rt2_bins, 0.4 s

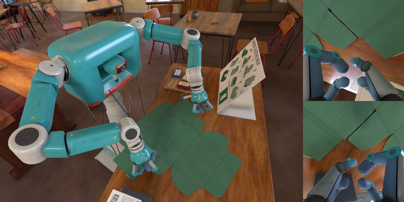R 513 -261 47, 33 -3 -94, 94 -8 33, 6, tips 0 0 123, 19 0 91, 0 19 91, -20 0 91. L 553 151 49, 33 -4 -94, -94 13 -33, 6, tips 0 0 123, 20 0 91, 0 -19 91, -19 0 91. Base. Camera 768 -484 719, -49 56 -67, 79 60 -8

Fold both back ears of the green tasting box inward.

0 131 129 99 128 127 126 242 128 128 128 128 128 128 128 128 128 128 128 128 130 127 99 128 128 130 242 128 128 128 128 128 128 128 128 128 128 128 128 128 128 128
